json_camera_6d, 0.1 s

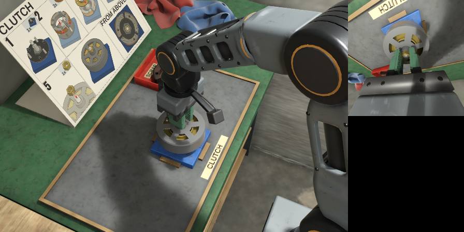R 15 3 905, 2 62 78, -61 63 -49, 18. Base. Camera 822, -2 -63 -78
{"arm": {"position": [0.015, 0.003, 0.905], "rotation": [0.795, 0.466, -0.388, -0.606, 0.629, -0.487], "gripper": 0.018}, "base": [0.000, 0.000, 0.000]}

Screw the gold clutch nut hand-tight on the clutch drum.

{"arm": {"position": [0.015, 0.002, 0.905], "rotation": [0.797, 0.463, -0.387, -0.603, 0.631, -0.488], "gripper": 0.033}, "base": [0.000, 0.000, 0.000]}
